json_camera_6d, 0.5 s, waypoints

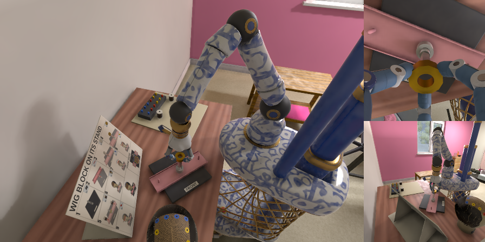R -9 147 823, -2 70 72, 90 -30 31, 33, tips 0 -23 146, 22 13 146, -22 13 146. Base. Camera 823, 2 -70 -71
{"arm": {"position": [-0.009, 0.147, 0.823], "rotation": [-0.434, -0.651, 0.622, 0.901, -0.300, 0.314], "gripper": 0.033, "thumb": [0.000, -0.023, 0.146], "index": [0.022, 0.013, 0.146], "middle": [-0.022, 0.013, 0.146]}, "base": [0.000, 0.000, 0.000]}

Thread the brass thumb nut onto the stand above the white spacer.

{"arm": {"position": [-0.009, 0.164, 0.840], "rotation": [-0.432, -0.652, 0.623, 0.902, -0.298, 0.314], "gripper": 0.019, "thumb": [0.000, 0.004, 0.131], "index": [-0.012, -0.009, 0.120], "middle": [0.012, -0.005, 0.123]}, "base": [0.000, 0.000, 0.000]}
